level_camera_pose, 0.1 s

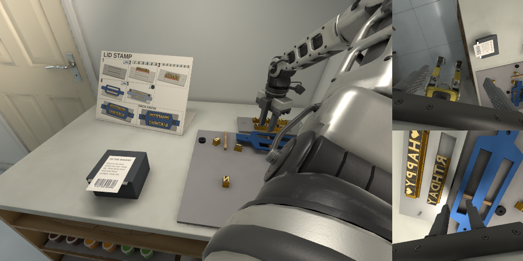R 256 353 531, 0 100 1, 41 1 -91, 33. L -271 4 155, 0 100 0, 58 0 82, 110. Base. Head -55 35. Camera 1280, 0 58 82, 100 0 0
R564588383500600501541501409033 L432501289500600500558500582110 B500500500 E500500

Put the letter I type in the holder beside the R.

R551589375500600500569500428033
